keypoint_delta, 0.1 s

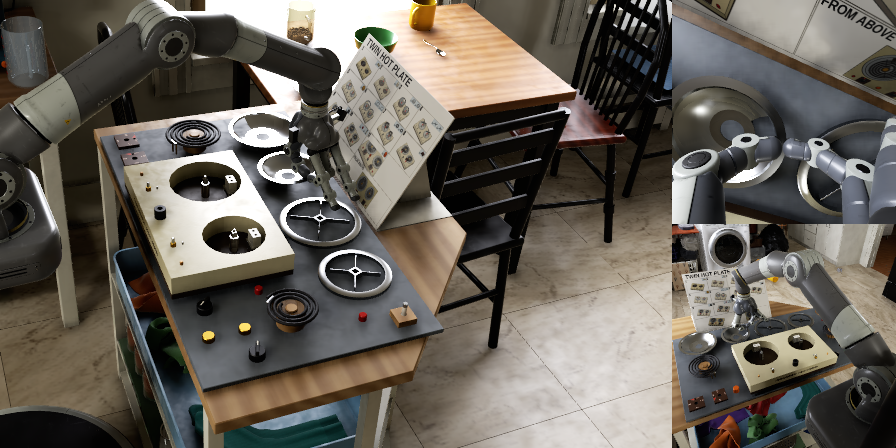R 31 1151 1718, 0 100 -1, 68 -1 -73, 0, tips 0 -14 157, 30 118 163, 0 9 159, -30 118 163. Base. Camera 2050, 5 59 80, 100 -8 0

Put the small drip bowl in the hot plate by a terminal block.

R499474499498500504504500497t500502500i500503498m500496498r500503498
